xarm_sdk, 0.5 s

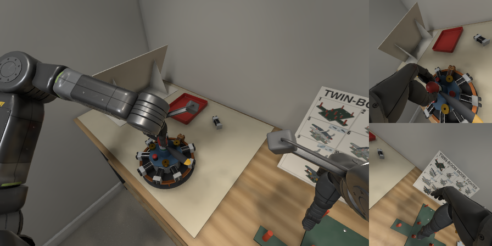R 528 -231 1074, 0 0 -100, 100 0 0, 96, tips 15 -12 123, 21 106 124, 4 106 125, -13 107 122, -28 104 102. L 481 169 990, 0 0 -100, -51 -86 0, 24, tips 15 -26 124, 24 -65 126, 6 -65 125, -10 -43 56, -22 -42 51. Base. Camera 282 -156 1398, 51 53 -68, 67 -74 -8
right.set_servo_cartesian([527.8, -231.4, 1073.7, -179.9, 0.0, 90.0])
right.set_gripper_position(850)
right.move_thumb(14.9, -12.0, 123.1)
right.move_index(21.1, 105.6, 124.2)
right.move_middle(3.9, 106.3, 125.3)
right.move_ring(-12.5, 106.7, 121.6)
right.move_little(-28.2, 104.4, 102.2)
left.set_servo_cartesian([481.4, 169.2, 990.0, -180.0, -0.1, -30.4])
left.set_gripper_position(209)
left.move_thumb(14.7, -26.2, 124.3)
left.move_index(23.9, -65.0, 126.0)
left.move_middle(5.6, -64.8, 124.8)
left.move_ring(-10.0, -43.1, 55.9)
left.move_little(-21.7, -41.6, 50.9)
base.move(0.0, 0.0, 0.0)

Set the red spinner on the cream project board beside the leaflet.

right.set_servo_cartesian([527.4, -232.2, 1073.9, -179.9, 0.0, 90.0])
left.set_servo_cartesian([481.3, 168.0, 995.1, -180.1, 0.0, 11.1])
left.set_gripper_position(75)
left.move_thumb(17.7, -39.5, 121.2)
left.move_index(22.2, -56.0, 123.8)
left.move_middle(6.1, -60.2, 123.1)
left.move_ring(-10.2, -42.8, 55.8)
left.move_little(-21.3, -41.4, 51.1)
